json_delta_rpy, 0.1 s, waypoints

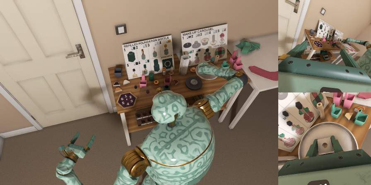R 403 -714 111, 21 -70 -68, -95 -31 2, 43. L 426 361 263, 51 -86 -7, -80 -51 31, 110. Base. Camera -183 367 1338, 49 -33 -80, -61 -79 -5

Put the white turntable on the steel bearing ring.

{"right": {"position": {"x": 12.9, "y": 60.5, "z": -0.3}, "rotation": {"roll": 0.5, "pitch": 0.2, "yaw": 25.0}, "grip": 0.29}, "left": {"position": {"x": 0.1, "y": 0.2, "z": 0.2}}, "base": {"forward": -0.1, "left": 0.4, "turn_left": 0.0}}
